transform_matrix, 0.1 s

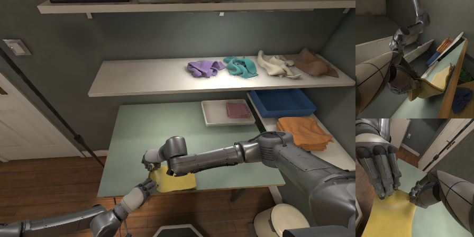R 439 95 894, -2 1 -100, 26 97 1, 4, tips 18 47 133, 27 62 137, 7 72 135, -11 61 131. L 355 91 890, 63 -49 -60, -30 56 -77, 1, tips 16 -37 136, 25 -54 136, 7 -55 137, -11 -51 131. Base. Camera 132 -3 1622, 65 -4 -76, -6 -100 0
right matrix: -0.966 0.257 -0.018 0.439 0.257 0.966 0.011 0.095 0.020 0.007 -1.000 0.894; gripper: 0.004; thumb: 0.018 0.047 0.133; index: 0.027 0.062 0.137; middle: 0.007 0.072 0.135; ring: -0.011 0.061 0.131
left matrix: -0.716 -0.300 0.630 0.355 -0.667 0.562 -0.490 0.091 -0.207 -0.771 -0.602 0.890; gripper: 0.001; thumb: 0.016 -0.037 0.136; index: 0.025 -0.054 0.136; middle: 0.007 -0.055 0.137; ring: -0.011 -0.051 0.131
base: 0.000 0.000 0.000

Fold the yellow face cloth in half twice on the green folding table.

right matrix: -0.971 0.240 -0.008 0.440 0.239 0.970 0.053 0.086 0.021 0.050 -0.999 0.899; gripper: 0.000; thumb: 0.019 0.059 0.129; index: 0.023 0.049 0.132; middle: 0.007 0.072 0.134
left matrix: -0.758 -0.273 0.593 0.356 -0.602 0.644 -0.472 0.082 -0.253 -0.715 -0.652 0.896; gripper: 0.000; thumb: 0.019 -0.058 0.129; index: 0.023 -0.044 0.132; middle: 0.006 -0.048 0.133; ring: -0.011 -0.052 0.131
